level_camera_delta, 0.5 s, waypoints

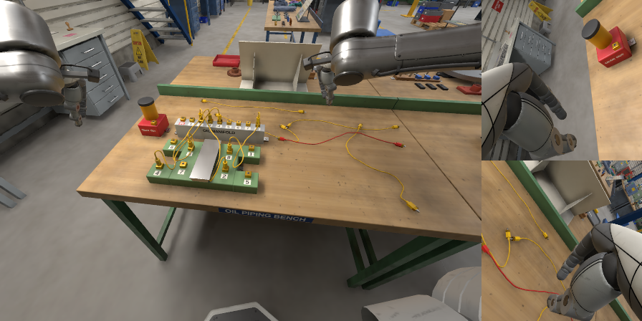R 263 280 541, 31 95 0, 2 -1 100, 12, tips 15 31 134, 17 71 135, 7 47 80, -11 43 71. L -427 280 435, -29 95 -10, 32 0 -95, 13, tips 15 -30 134, 16 -71 136, 7 -47 80, -11 -43 71. Base. Head -9 46. Camera 535, 0 72 70, 100 0 0

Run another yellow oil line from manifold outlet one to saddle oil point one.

R500503505499500500499t500500500i500500500m500500500r500500500 L500503505500500500501i500500500m500500500r500500500 B577465630
